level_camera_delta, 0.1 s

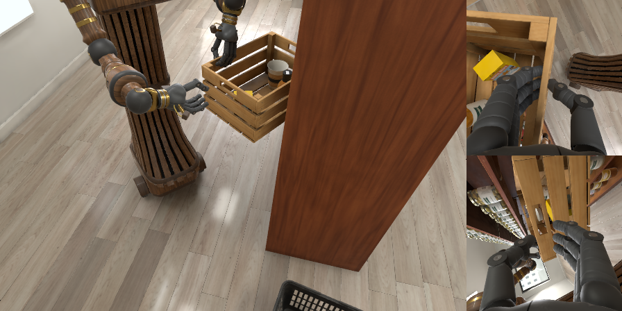R -107 670 900, 75 33 57, -34 94 -9, 29, tips 0 -24 145, 23 23 147, 0 22 147, -23 22 147. L -54 690 1140, -24 88 -40, -74 11 67, 3, tips 0 13 145, 23 -8 146, 0 -8 146, -23 -9 146. Camera 1715, 0 74 68, 100 0 0

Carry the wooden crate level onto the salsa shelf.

R468499493500514499499t500499500i500500500m500500500r500500500 L514498530508510496497t500478489i500513494m500511495r500511495
